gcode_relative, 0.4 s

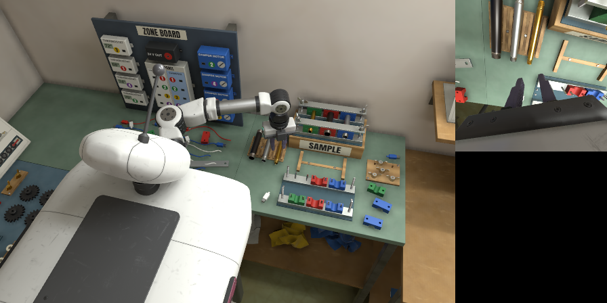R 711 -170 975, 0 0 -100, 42 -91 0, 30. Base. Camera -185 -329 2034, 60 24 -76, 29 -95 -8

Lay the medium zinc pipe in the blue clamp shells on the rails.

G91 G1 X44.3 Y48.0 Z-33.2 A0.1 B0.1 C-18.4 S30.4
